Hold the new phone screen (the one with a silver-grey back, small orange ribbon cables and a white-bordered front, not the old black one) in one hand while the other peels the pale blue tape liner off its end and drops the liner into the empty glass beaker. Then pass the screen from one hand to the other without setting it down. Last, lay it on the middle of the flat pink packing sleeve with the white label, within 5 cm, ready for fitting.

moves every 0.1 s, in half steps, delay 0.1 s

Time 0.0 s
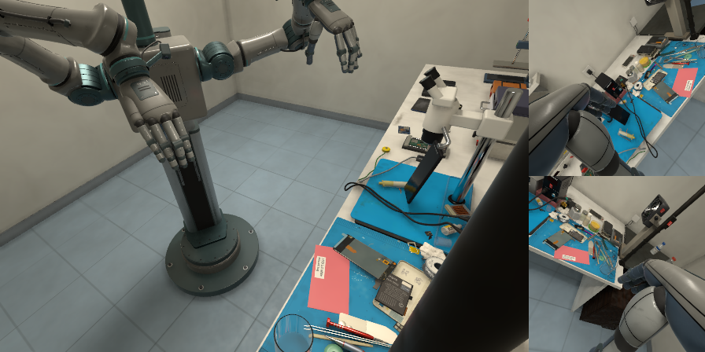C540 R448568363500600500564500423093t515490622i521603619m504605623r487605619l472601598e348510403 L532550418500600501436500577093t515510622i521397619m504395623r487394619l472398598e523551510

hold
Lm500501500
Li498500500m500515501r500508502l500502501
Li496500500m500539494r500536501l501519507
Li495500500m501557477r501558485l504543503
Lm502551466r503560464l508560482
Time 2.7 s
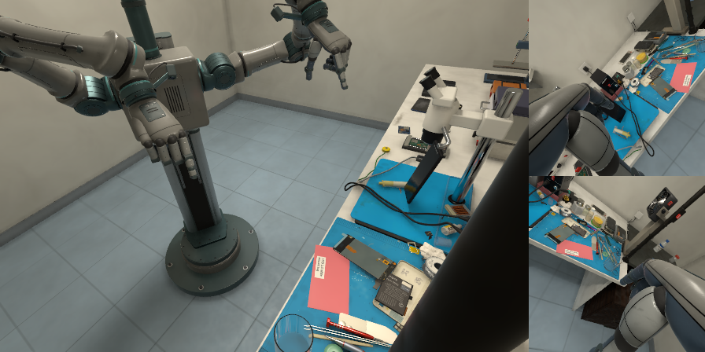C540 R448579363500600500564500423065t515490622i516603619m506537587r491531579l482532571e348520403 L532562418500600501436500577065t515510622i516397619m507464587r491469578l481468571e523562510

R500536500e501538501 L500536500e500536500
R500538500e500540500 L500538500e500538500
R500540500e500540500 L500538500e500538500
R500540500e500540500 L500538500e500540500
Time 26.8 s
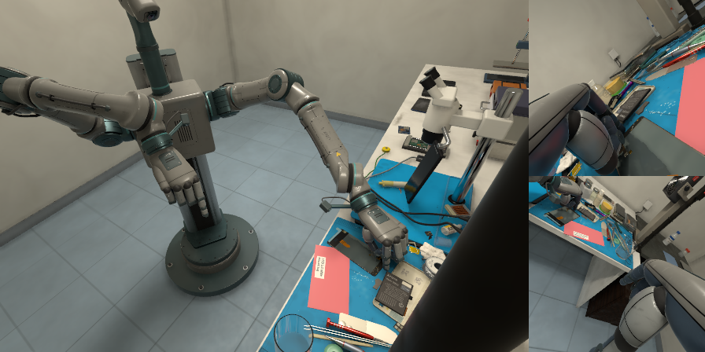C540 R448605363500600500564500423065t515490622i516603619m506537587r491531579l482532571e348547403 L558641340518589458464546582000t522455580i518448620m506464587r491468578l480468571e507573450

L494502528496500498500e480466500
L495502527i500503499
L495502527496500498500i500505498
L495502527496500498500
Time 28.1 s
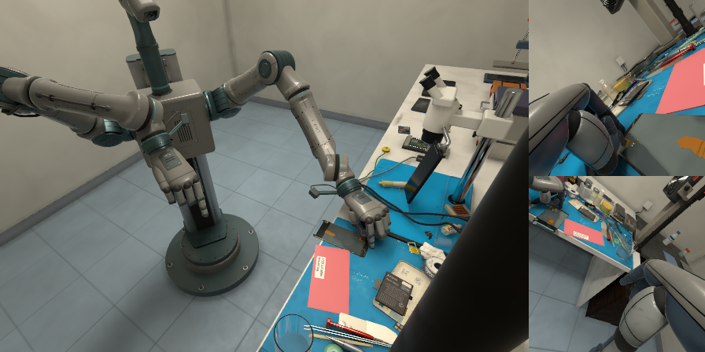C540 R448605363500600500564500423065t515490622i516603619m506537587r491531579l482532571e348547403 L555641354522585451466553578000t522455580i518450619m506464587r491468578l480468571e502561453

L498502521497500500500i500504499
L498502524
L499504525
L498504524499500499500
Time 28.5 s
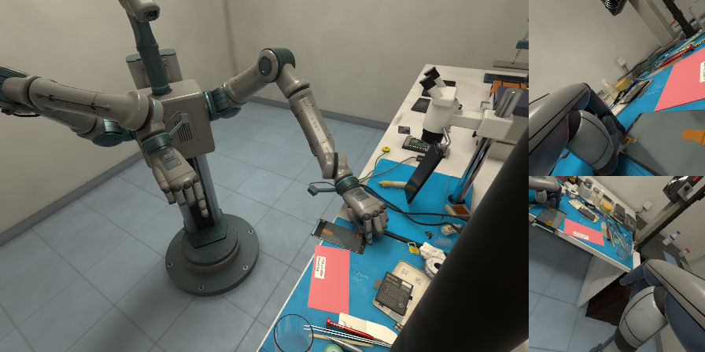C540 R448605363500600500564500423065t515490622i516603619m506537587r491531579l482532571e348547403 L554641358522584450466554577000t522455580i518450619m506464587r491468578l480468571e502559456

L498502524
L497502525499500499500
L494502523
L497502514
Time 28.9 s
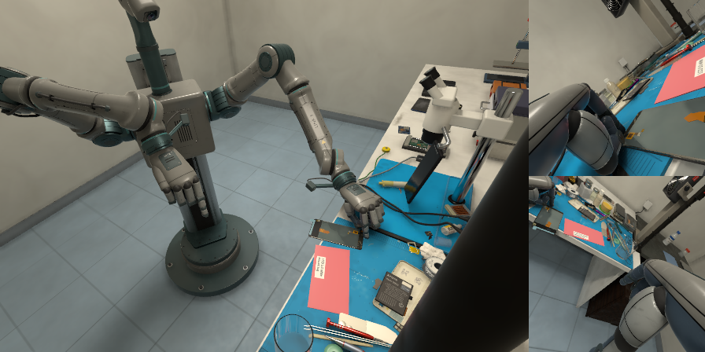C540 R448605363500600500564500423065t515490622i516603619m506537587r491531579l482532571e348547403 L554641363523583449466556576000t522455580i518450619m506464587r491468578l480468571e502556458

L500500506
L501488501497502500500i501504498
L501472501492502497500
L496456510485506495500i500501500
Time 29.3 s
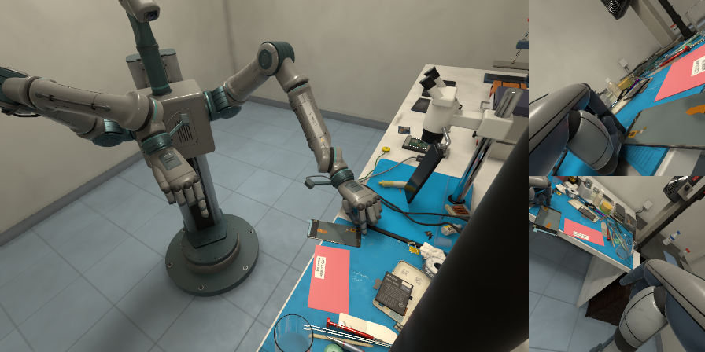C540 R448605363500600500564500423065t515490622i516603619m506537587r491531579l482532571e348547403 L554639365523582447467557575000t522455580i518453618m506464587r491468578l480468571e502555460

L487450518479512492500
L482450525475518491500
L481456526472520491500i500498501
L488474517482512495500
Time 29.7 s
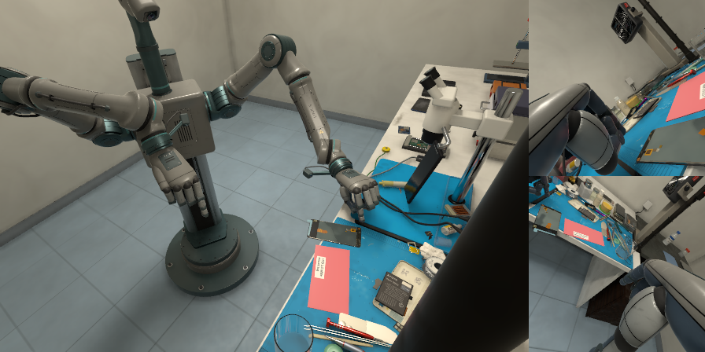C540 R448605363500600500564500423065t515490622i516603619m506537587r491531579l482532571e348547403 L550628368522571433478571567000t522455580i518452619m506464587r491468578l480468571e506554471

hold
L499500499
hold
hold
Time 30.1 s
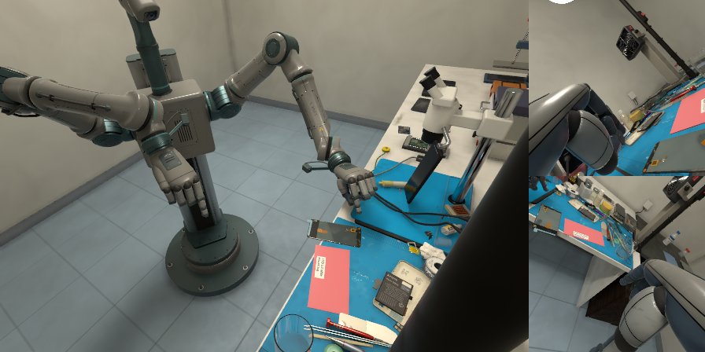C540 R448605363500600500564500423065t515490622i516603619m506537587r491531579l482532571e348547403 L549626369520567428482574564000t522455580i518451619m506464587r491468578l480468571e507554473

hold
L501500501
L504500502
hold
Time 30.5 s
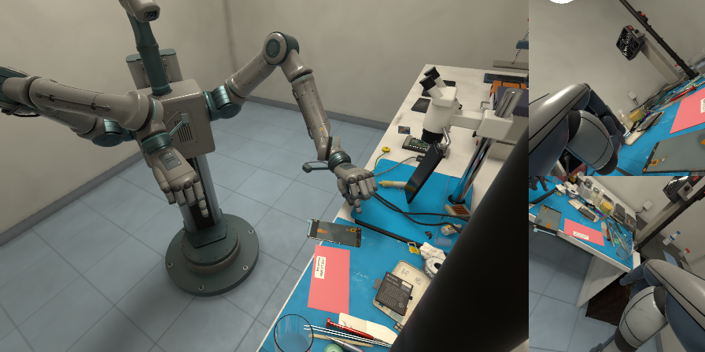C540 R448605363500600500564500423065t515490622i516603619m506537587r491531579l482532571e348547403 L549626370520567428482574564000t522455580i518451619m506464587r491468578l480468571e507554473

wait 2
Lt499500502i499497501m500500501
Lt498503516i499485504m500496507
Lt496521535i499467504m499476528
Lt495542538i502457500m498456534l501500500
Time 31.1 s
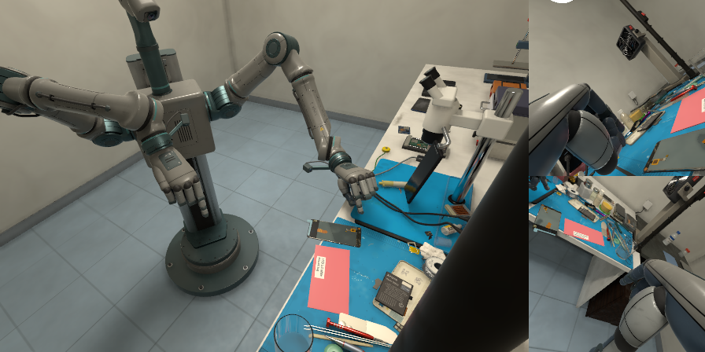C540 R448605363500600500564500423065t515490622i516603619m506537587r491531579l482532571e348547403 L550626370520567428481574564000t520458597i517435623m505458598r491468578l480468571e507554473

Lt495551525i506462497m499445526
Lm502459510
Lt499518501i505490497m502476501l501499500
Lt500506499m502486499
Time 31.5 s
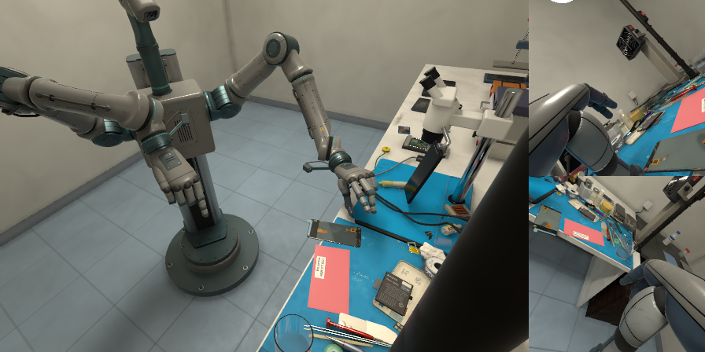C540 R448605363500600500564500423065t515490622i516603619m506537587r491531579l482532571e348547403 L550626370520567428481574564092t515508622i523398620m506403623r491468578l481468571e507554473

Lt500502500
L489500508496504498500t500489500i500511503m500512500l501500500
L470502526489508500500t500488500m500512500
L457502539483510500500t500489500i500510503m500511500
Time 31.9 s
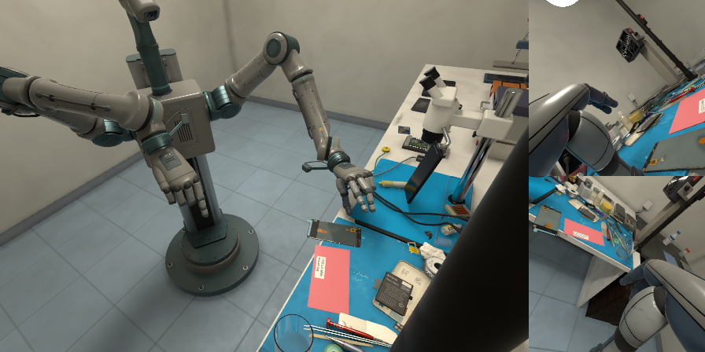C540 R448605363500600500564500423065t515490622i516603619m506537587r491531579l482532571e348547403 L546626372518564425484577562080t515501622i524405622m506406623r491468578l481468571e508554476

L454500539480512500500t500490500i500510502m500511500
L452504540480512500500t500489500i500515501m500512500
L452506540480514500500m500512500
L454508539477516500500t500493500i500508500m500512500
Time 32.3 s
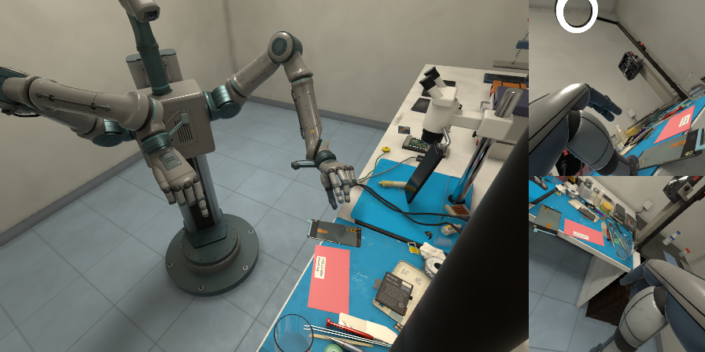C540 R448605363500600500564500423065t515490622i516603619m506537587r491531579l482532571e348547403 L536626381512552416489585551054t515489622i524420623m506419623r491468578l481468571e512557484

L455516534475516499500t500495500i500506500m500506500
L461524526472518499500t500494500m500505500
L473532515472520499500t500493500i500505500
L486540505470520498500t500501499i500504499m500503499
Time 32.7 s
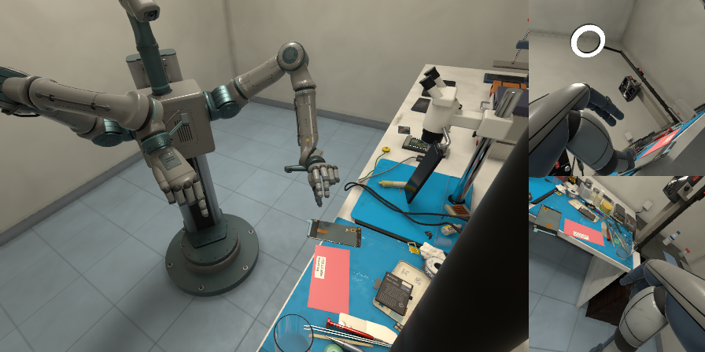C540 R448605363500600500564500423065t515490622i516603619m506537587r491531579l482532571e348547403 L527629385503537407495593537042t515483622i524426623m506427623r491468578l481468571e518566488

L496546496470518498500t500494498i499506499m500506498r500501498l501500498
L504546493473516498500t499499500i500500499m500501500r500501500l501500500
L509542492476516498500i500498500m500498500
L504534493482512501500i500498501m500498501r500500501
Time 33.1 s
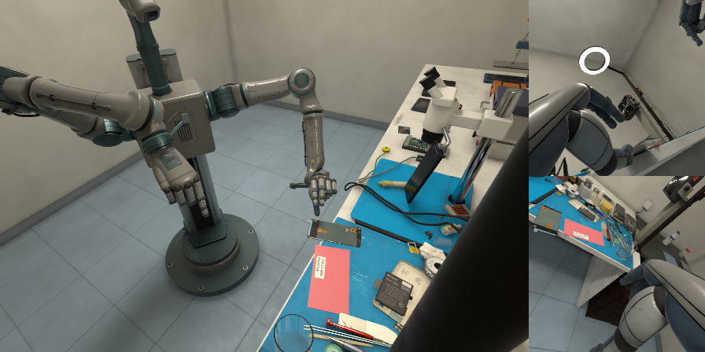C540 R449605363499600500564500423065t515490622i516603619m506537587r491531579l482532571e348547403 L526639384489514402501599514035t515479622i524429622m506429622r491469578l481468570e526591484

L502518496491506503500t501492498i500504500m500503499r500500498l501500499
L499504499t500497500i500500501m500499500r500499500l501499501
Li500499500
L500500500r500500501
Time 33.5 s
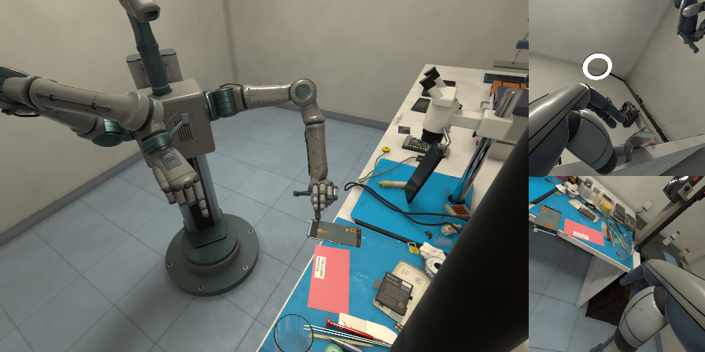C540 R448605363500600500564500423065t515490622i516603619m506537587r491531579l482532571e348547403 L526641383486510402501599510032t515476622i524429624m506429622r491468578l482468570e526594481

L500502492
L495504474
L492506463t500496499i500503499
L492506466500500497500t501486497i499509499m500506499r500501497l501501498
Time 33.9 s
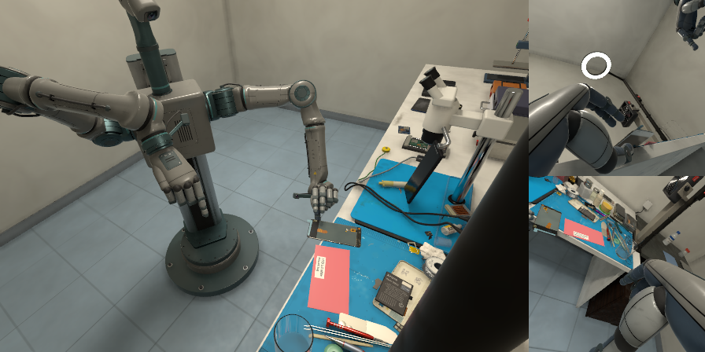C540 R448605363500600500564500423065t515490622i516603619m506537587r491531579l482532571e348547403 L525642379486510402501599510033t515476622i523429623m506428622r491468579l482467571e525594476

L496502476t500495499i500502500m500501500r500500499l501500500
L499500490t501485496i499507499m500507498r500501497l501500498
Lt500505502i501497501m500501501r500500501l500499501
hold
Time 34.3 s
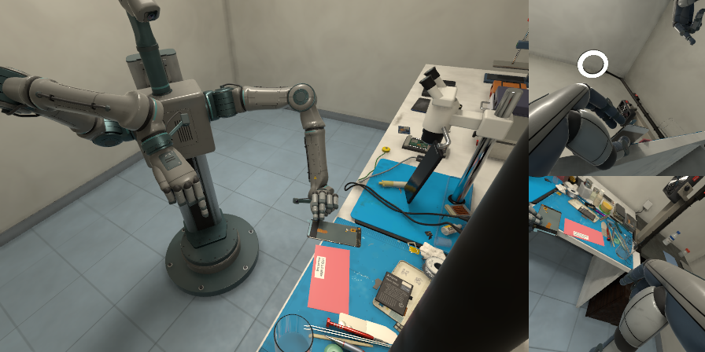C540 R448605363500600500564500423065t515490622i516603619m506537587r491531579l482532571e348547403 L525642376486510402502599510015t516464620i523435622m506433621r491469577l482468569e524595473

Lt499505502i501501500m500502501
Lt500499500i500503500m499500500
Lt501487496i499508498m500505498r500500497l501501499
Lt500496499i500502500m500502500r500500499l501500500
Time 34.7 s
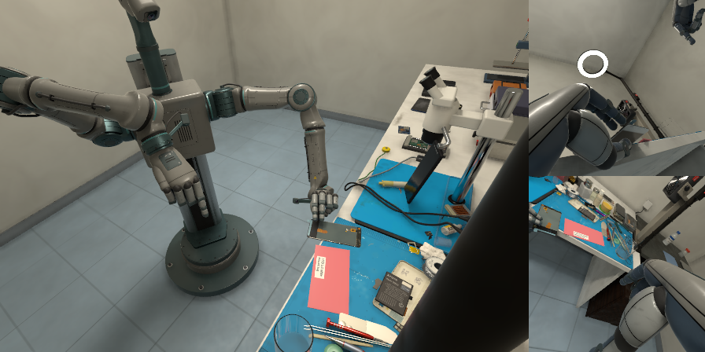C540 R448605363500600500564500423065t515490622i516603619m506537587r491531579l482532571e348547403 L525642376486510402502599510017t516467621i524436623m506434622r491469578l482468570e524595473

Lt501489497i499505499m500506499r500501497l501501498
Lt499502502i500501500m500502501r500500501l500500501
Lt499501502i500503500m500503501
Lm500503501
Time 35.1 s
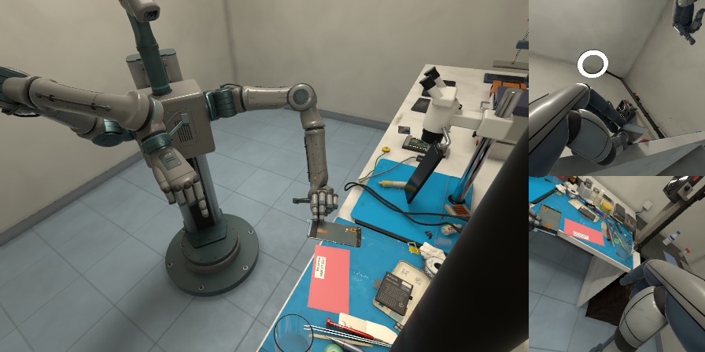C540 R448605363500600500564500423065t515490622i516603619m506537587r491531579l482532571e348547403 L525642376486510402502599510008t516462621i523440622m506438622r491469577l482468569e524595473

Lt501489496i499505499m500506498r500500498l501500499
Lt504474487i498512496m499513493r500501496l501501497
Lt500498501i501504499m500504500r499500500l500499501
Lt500502501i500501500m500500501r500500501l500499502
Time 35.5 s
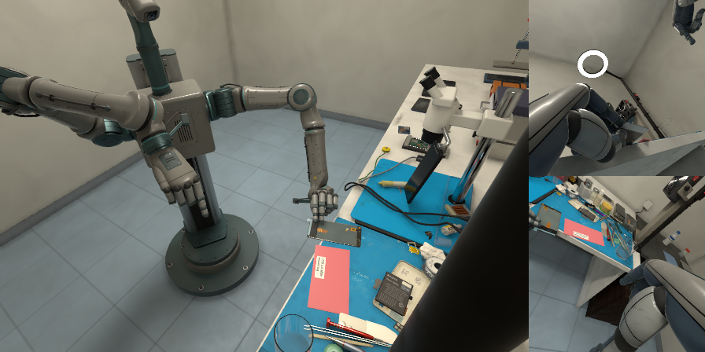C540 R448605363500600500564500423065t515490622i516603619m506537587r491531579l482532571e348547403 L525642376486510402502599510000t516457620i523444621m506444621r491469576l482469568e524595473

Lt502487494i499508497m500507497r500500498l501500500
Lt504471482i497514494m499513492r501501496l502501496
Lt505468479i497517493m499515491r500501496
Lt505470481r500501496l502501496
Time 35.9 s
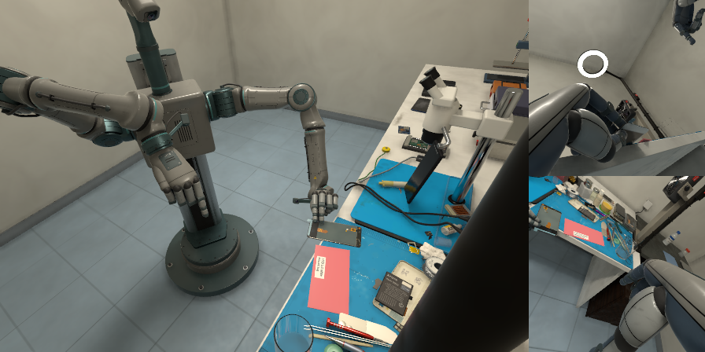C540 R448605363500600500564500423065t515490622i516603619m506537587r491531579l482532571e348547403 L525642376486510402502599510000t516457620i525445621m505445621r492470575l483469566e524595473

Lr500501496l501500496
Lt505470480i492514494r500501496l501500496
Lr500501496l501500496
Lt503482490i497508497m502509495r500500499l501500499
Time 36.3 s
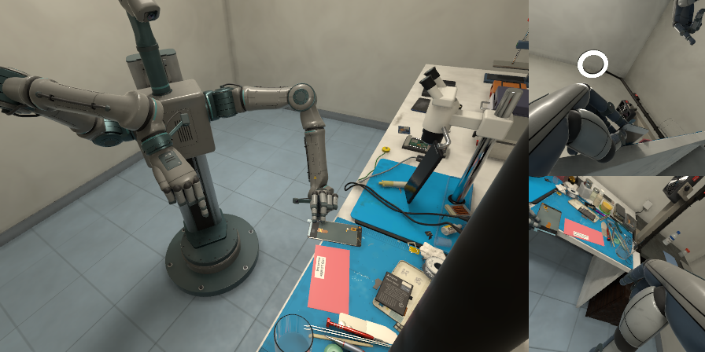C540 R448605363500600500564500423065t515490622i516603619m506537587r491531579l482532571e348547403 L525642376486510402502599510000t514456619i520445621m502445621r492471570l484469561e524595473

Lt502499500i507504499m501501500r500500502l500500502
Lt501503501i508501500m500498500
Lt500504500i503498500m499496500
Lt500507500i501491502m499491501r500499502l500500502
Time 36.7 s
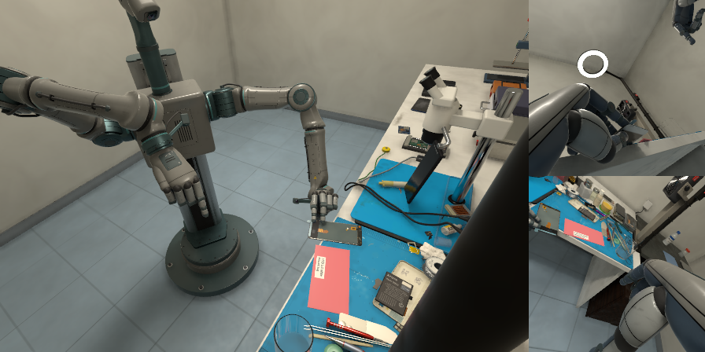C540 R448605363500600500564500423065t515490622i516603619m506537587r491531579l482532571e348547403 L525642376486510402502599510002t515461621i528445621m503443621r492471573l483469563e524595473

Lt500508500i499488502m501492501r500499502l500500504
Lt500506501i497493501m502497501r500499503
Lt500502501i497499500m502501501r499499503
Li498502500m502502501l500499503
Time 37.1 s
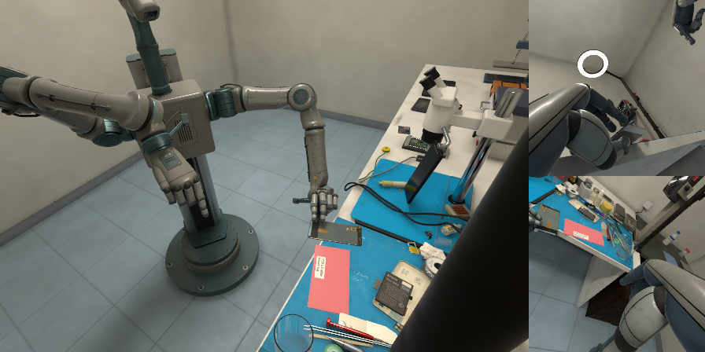C540 R448605363500600500564500423065t515490622i516603619m506537587r491531579l482532571e348547403 L525642376486510402502599510017t515468621i525435623m504437622r492470576l483469566e524595473

Li499502500r500499502
L501500499m501500500
L504500499l499499502
L506500497t500498500i499502500m501502500l499499502
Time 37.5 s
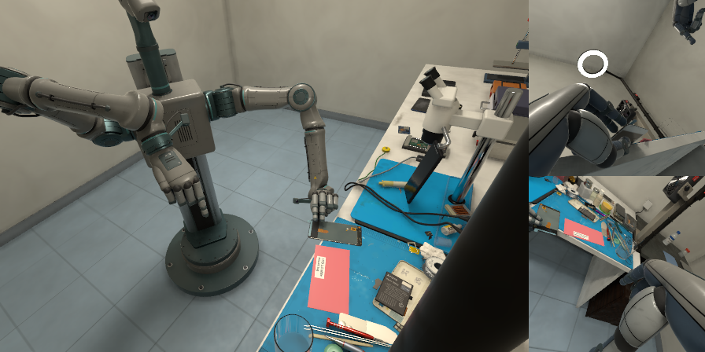C540 R448605363500600500564500423065t515490622i516603619m506537587r491531579l482532571e348547403 L525642375486510402502599510015t515467622i524437623m506438623r492469578l483469569e524595473

L506500497t500493498i499504499m500504498r500501498l500499500
L504500496t500498500i500502500m500501500r499500500l500499501
Lt500501501i500499500m500499500
hold
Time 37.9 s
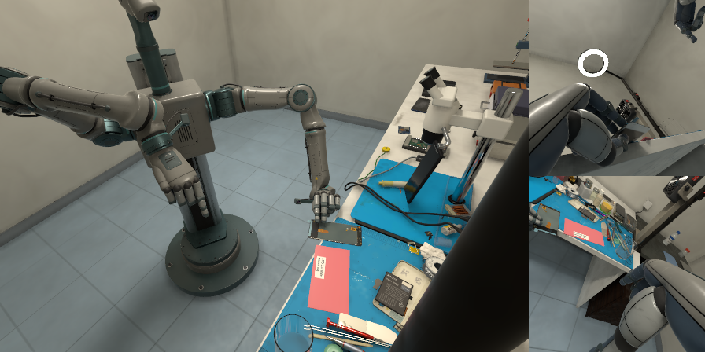C540 R448605363500600500564500423065t515490622i516603619m506537587r491531579l482532571e348547403 L526642375486510402502599510009t515464621i524440622m506440622r491469578l482468569e524595472

Lt500499501i500502500m500502501l500500501
Lt501492497i500504499m500504498r500500499l501500500
Lt500497500i500503499m500503500l500500501
Lt501490496i499505499m500505498r501501498l501500500
Lt502482492i498509497m499509496r501501496l501501497
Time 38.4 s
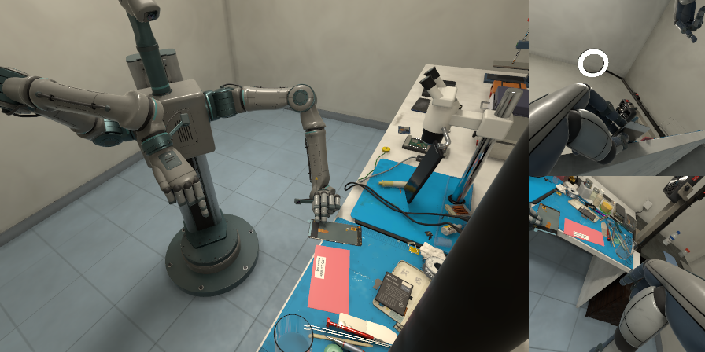C540 R448605363500600500564500423065t515490622i516603619m506537587r491531579l482532571e348547403 L526642375486510402502599510004t516461621i523442622m506442622r491468578l482468570e524595472

Lt504473485i498513495m499513493l502501496
Lt503478488i498512496r500501496l502501496
Lt504473483i497515494m499515492r500501496l502500496
Lt504472482i497516494m499515491r500501496l501501496
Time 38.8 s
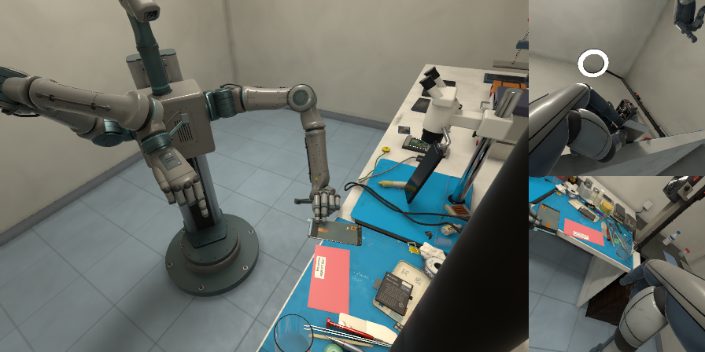C540 R448605363500600500564500423065t515490622i516603619m506537587r491531579l482532571e348547403 L526642375486510402502599510000t516457619i523445621m506444621r492470574l483469565e524595472

Lt505470482i498518493m498517491r500501496l501501496
Lr500501496l500501496
Lt505470481r500501496
Lt506469480r500501496l500500498
